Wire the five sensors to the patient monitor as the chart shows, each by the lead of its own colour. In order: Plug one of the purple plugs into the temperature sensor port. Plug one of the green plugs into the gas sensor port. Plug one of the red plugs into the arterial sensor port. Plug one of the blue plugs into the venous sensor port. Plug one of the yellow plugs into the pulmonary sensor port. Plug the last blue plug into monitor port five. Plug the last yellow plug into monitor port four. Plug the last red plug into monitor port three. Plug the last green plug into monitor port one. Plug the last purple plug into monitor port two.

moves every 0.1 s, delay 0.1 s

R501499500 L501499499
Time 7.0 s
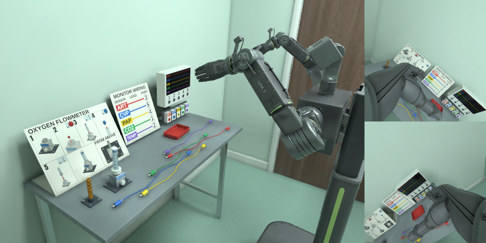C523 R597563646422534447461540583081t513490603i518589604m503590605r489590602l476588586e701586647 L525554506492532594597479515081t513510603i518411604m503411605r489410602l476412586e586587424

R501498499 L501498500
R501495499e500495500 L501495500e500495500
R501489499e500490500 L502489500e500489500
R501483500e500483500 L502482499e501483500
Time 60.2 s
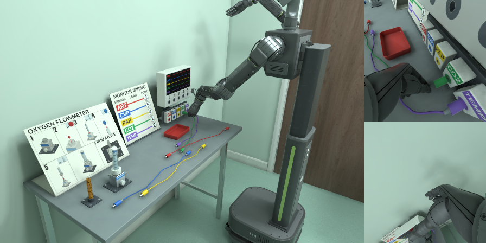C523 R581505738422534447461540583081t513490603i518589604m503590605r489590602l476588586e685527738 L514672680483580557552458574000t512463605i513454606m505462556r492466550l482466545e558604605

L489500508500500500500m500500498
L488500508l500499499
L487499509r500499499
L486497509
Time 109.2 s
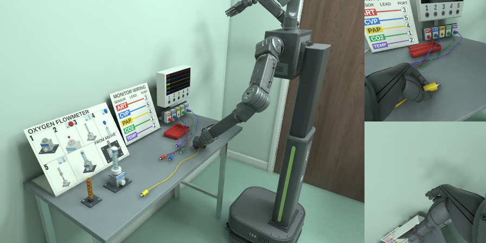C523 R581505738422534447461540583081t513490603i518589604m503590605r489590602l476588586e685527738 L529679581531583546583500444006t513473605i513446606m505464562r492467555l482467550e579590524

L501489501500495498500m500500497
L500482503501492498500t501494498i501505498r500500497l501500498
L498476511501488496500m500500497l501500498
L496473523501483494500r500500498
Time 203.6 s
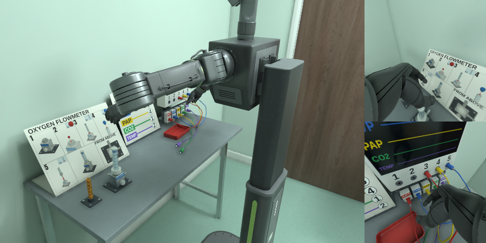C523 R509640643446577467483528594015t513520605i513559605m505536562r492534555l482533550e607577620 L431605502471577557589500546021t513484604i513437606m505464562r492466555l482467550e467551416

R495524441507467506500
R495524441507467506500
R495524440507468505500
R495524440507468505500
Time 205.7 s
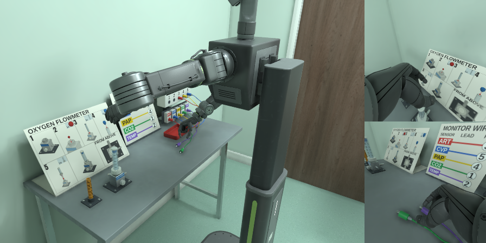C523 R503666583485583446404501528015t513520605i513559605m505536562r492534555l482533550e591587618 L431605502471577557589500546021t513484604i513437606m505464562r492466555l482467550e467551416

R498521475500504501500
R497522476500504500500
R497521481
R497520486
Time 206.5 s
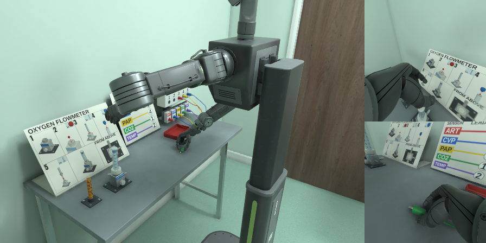C523 R501678572482583447405500533015t513520605i513559605m505536562r492534555l482533550e592603605 L431605502471577557589500546021t513484604i513437606m505464562r492466555l482467550e467551416

hold
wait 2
R501499499t500503500i500498500
Rt500505500i500496500
R500499498t500505500i500496500
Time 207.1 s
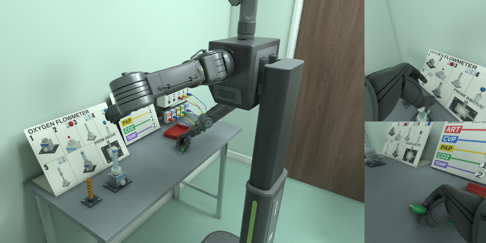C523 R501679572482583447405500533014t513521605i513558605m505536562r492534555l482533550e591603605 L431605502471577557589500546021t513484604i513437606m505464562r492466555l482467550e467551416

R500499498t499505500i500495500
R500499498t499505500i500495500
R501499498t500505500i501495500
R501497498499502500500t501503499i501497499
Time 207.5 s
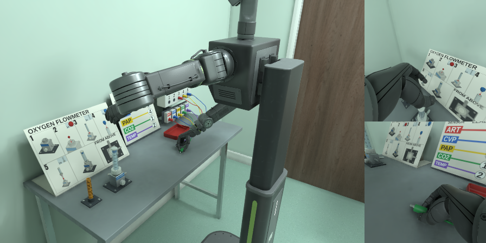C523 R501679571482583447405500533006t512526605i513553606m505536562r492534555l482533550e591603604 L431605502471577557589500546021t513484604i513437606m505464562r492466555l482467550e467551416

R501493499499504500500t501509497i501491497m500500499r500500499l501500499
R501485502498508500500t502514495i502486495m500500497r500500497l501500498
R502479506497512499500t502515495i502486495
R502473515496517498500t501515495i502485495m500500497l500500498
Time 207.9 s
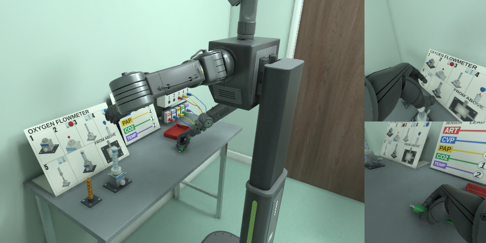C523 R500677571480582447407501536004t513528604i513552605m505536561r492534554l482533549e594604603 L431605502471577557589500546021t513484604i513437606m505464562r492466555l482467550e467551416

R501470525494522498500m500500497r500500498l500500498
R501469535493527497500r500500498e524503489
R500469543492531497500t502515495m500500497r500500498l500501498e521503490
R501470547492533496500e517503490
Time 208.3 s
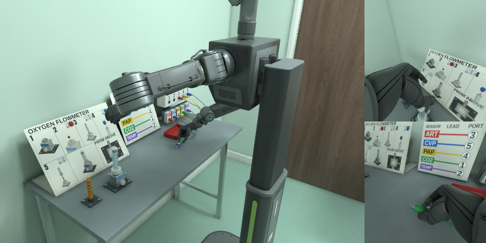C523 R500668578470580448418506556004t512528604i513552605m505536557r492534551l482533546e602606599 L431605502471577557589500546021t513484604i513437606m505464562r492466555l482467550e467551416

R500469549492534496500m500500498r500500498l500501498e511503490
R500469549492534496500e506504491
R500469549492534497500m500501498r500501498l500501498e500505493
R500470548492534497500e495506495
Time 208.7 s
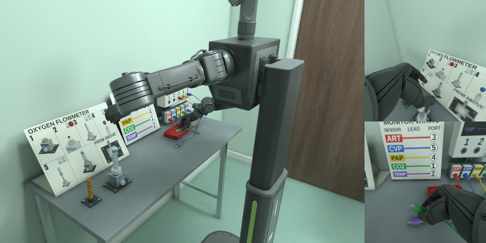C523 R500657594455577454445516582004t513528604i513552605m505537555r492534549l482534544e607606596 L431605502471577557589500546021t513484604i513437606m505464562r492466555l482467550e467551416

R499469548492534497500
R499469548492533496500
R499469548492533496500r499501499
R499471548492533496500
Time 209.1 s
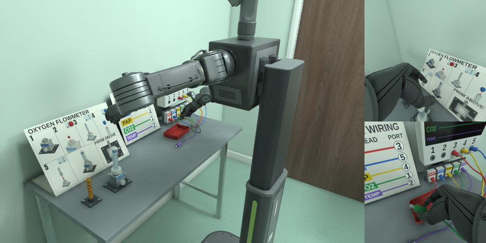C523 R499647611443575467481526594005t513528604i513552605m506538553r492535548l482535543e605608595 L431605502471577557589500546021t513484604i513437606m505464562r492466555l482467550e467551416

R498473549492534496500
R498477550492534496500e464500508
R496481549492533496500e468481531
R494488546492529497500e473465546
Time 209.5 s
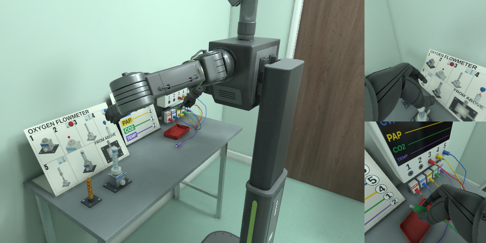C523 R498638628436575483518536592005t513528604i513552605m506538553r491536547l482535543e595610596 L431605502471577557589500546021t513484604i513437606m505464562r492466555l482467550e467551416

R493495543494525497500e477458548
R492504535496519498500e477467534
R490510526497514498500e477479519
R489512516498508499500e478490508
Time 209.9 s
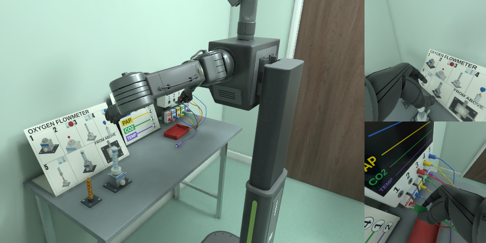C523 R495636643436577497546541579005t513528604i513552605m506538553r491536547l482535543e587598610 L431605502471577557589500546021t513484604i513437606m505464562r492466555l482467550e467551416

R489510511499505499500
R491507506
R494504505
R496501503
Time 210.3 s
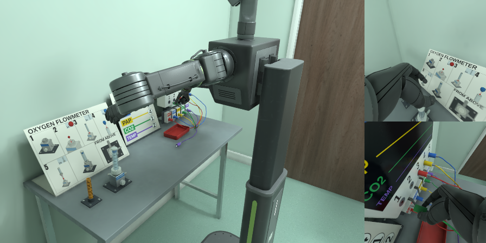C523 R492640648437578501552542574005t513528604i513552605m506538553r491536547l482535543e581596612 L431605502471577557589500546021t513484604i513437606m505464562r492466555l482467550e467551416

R498500503
hold
R500499501
hold
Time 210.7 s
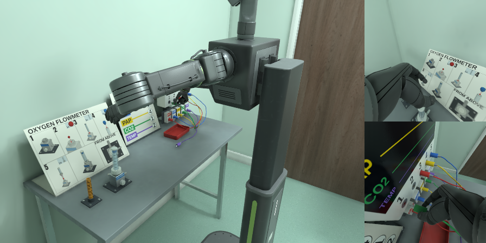C523 R490641649437578501553542574005t513528604i513552605m506538553r491536547l482535543e579596612 L431605502471577557589500546021t513484604i513437606m505464562r492466555l482467550e467551416

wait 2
R500499501
R499498502500501501500
R497497503
R495497503500502501500
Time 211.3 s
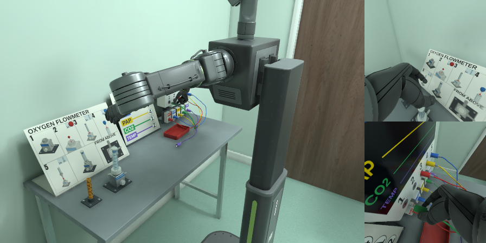C523 R490640649437578501553542574005t513528604i513552605m506538553r491536547l482535543e578596612 L431605502471577557589500546021t513484604i513437606m505464562r492466555l482467550e467551416

R494497504
R494498504
R495499503
R497499503
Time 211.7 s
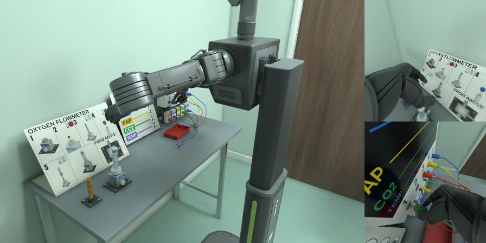C523 R488640651436577502554542573005t513528604i513552605m506538553r491536547l482535543e576596612 L431605502471577557589500546021t513484604i513437606m505464562r492466555l482467550e467551416

R498499502
hold
R499499501
hold
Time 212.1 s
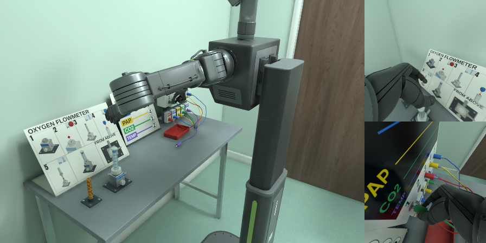C523 R487640651436577502554542573005t512528604i513552605m506538553r491536547l482535543e575596611 L431605502471577557589500546021t513484604i513437606m505464562r492466555l482467550e467551416

hold
hold
R499499500t503518493i503482493
Rt504524490i505476489
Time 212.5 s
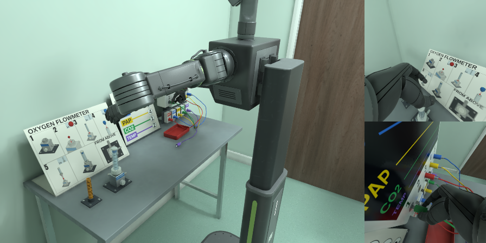C523 R487640652436577502554542573004t512528604i513552605m506538553r491536547l482535543e574595611 L431605502471577557589500546021t513484604i513437606m505464562r492466555l482467550e467551416

R498499500t504525489i505475488
R497499501i505474488
R496499501t505525489
R495499502
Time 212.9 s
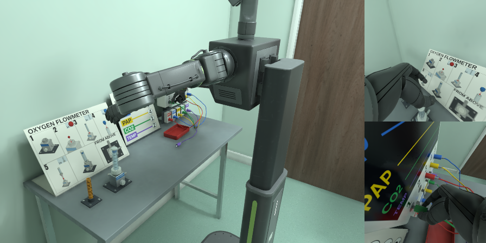C523 R486640652436577502554542573003t512529604i513552605m506538553r491536547l482535543e574595611 L431605502471577557589500546021t513484604i513437606m505464562r492466555l482467550e467551416

R495499502
R495499502
R496499502
R496499502
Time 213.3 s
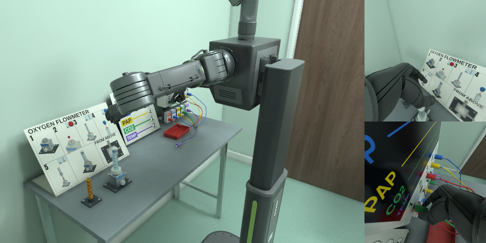C523 R485639652437577502554542573003t511529604i513552605m506538553r491536547l482535543e572595611 L431604502470577557589500546021t513484604i513437606m505464562r492466555l482467550e467551416

R496499502
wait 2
R497499501t503513496i502486495
R498499500t501500500i500499500
Rt500499500i500501500
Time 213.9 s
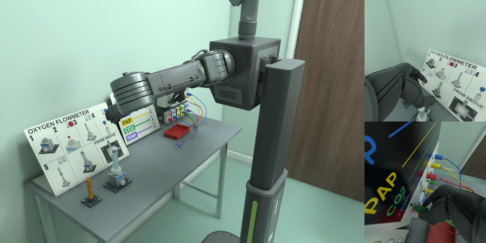C523 R485639652437577502554542573004t510529604i513552605m506538553r491536547l482535543e572595611 L431604502470577557589500546021t513484604i513437606m505464562r492466555l482467550e467551416

R499500499t501498500i500501500
Rt501498500i500501500
R503499498t501497500i500502500
R506500497t501495500i500503499m500500502r500500502l500499503
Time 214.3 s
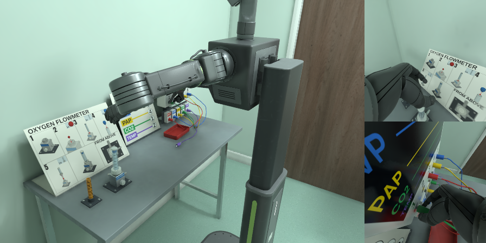C523 R484640653436577502554542573007t510527604i512555606m506538553r491536547l482535543e572595611 L431605502471577557589500546021t513484604i513437606m505464562r492466555l482467550e467551416

R508501496500499499500t501496500i500503499m500499506r500499503
R510503493499498498500i500501500m500498506r500498504l500498505
R512505491498498497500t501499500i500499500m500500506r500499505l500500503
R513506490498498497500m500500502r500500503l500500502
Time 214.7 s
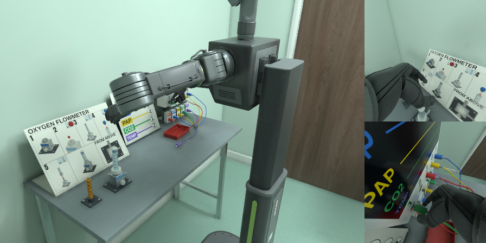C523 R486640651437578501553542573013t511522604i512559605m506536558r491534550l482534546e574596611 L431605502471577557589500546021t513484604i513437606m505464562r492466555l482467550e467551416

R513505491498498498500i500499500m500500502r500501503l501500501
R511504493498498498500m500500502r500500502l501500501e509497504
R508502495e506494506
R505501497l500500501
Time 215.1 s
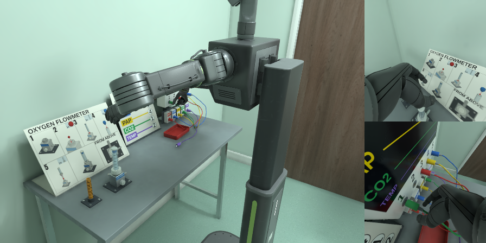C523 R490642648439579499553542574012t512522604i513557605m506536561r491534554l482534548e578596611 L431605502471577557589500546021t513484604i513437606m505464562r492466555l482467550e467551416

hold
Rr500500501
hold
hold
Rt500504500i500495500l501499501
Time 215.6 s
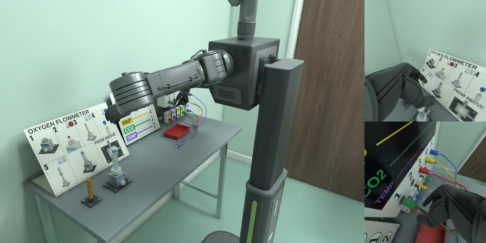C523 R491642647440580497553542574012t512522604i513557605m506536562r492534556l482534549e579595613 L431605502471577557589500546021t513484604i513437606m505464562r492466555l482467550e467551416

hold
Ri500495500
Rt501503500i501495500
Rt500503500i500495500
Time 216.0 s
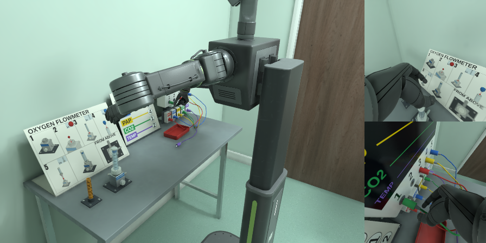C523 R491642647440580497553542574006t512526604i513552606m506536562r492534556l482533550e579595613 L431605502471577557589500546021t513484604i513437606m505464562r492466555l482467550e467551416

Rt500503500i501494500
Rt500503500i501494500
Rt500503500i501494499
Rt500503500
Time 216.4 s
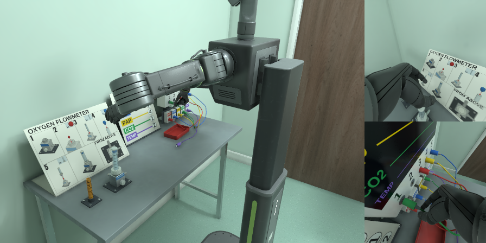C523 R491642647440580497553542574000t513529604i514545606m506536562r492534556l482533550e579595613 L431605502471577557589500546021t513484604i513437606m505464562r492466555l482467550e467551416

Rt500504500i501495499
hold
Rt500504500
Rt500505500i500496499
